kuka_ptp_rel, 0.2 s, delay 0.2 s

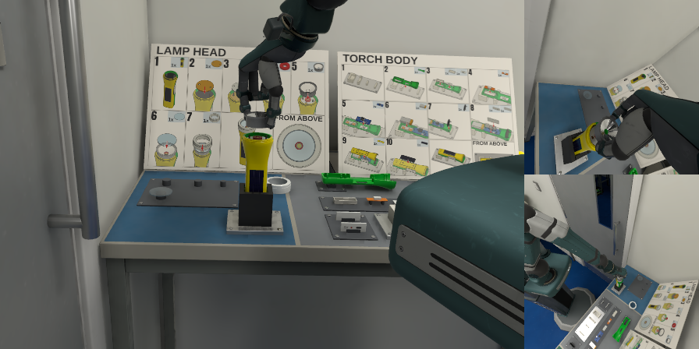R joints -12 15 127 1 0, 532 112 194, 0 0 -100, 98 20 0, 24, tips 14 19 124, 15 73 125, 6 43 69. Torso joints 707. Camera -135 470 372, 82 -45 -34, -47 -88 4

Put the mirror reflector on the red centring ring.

PTP_REL {A1 0.03, A2 0.84, A3 0.06, A4 -0.93, A5 -0.02}
GRIP(8.9)
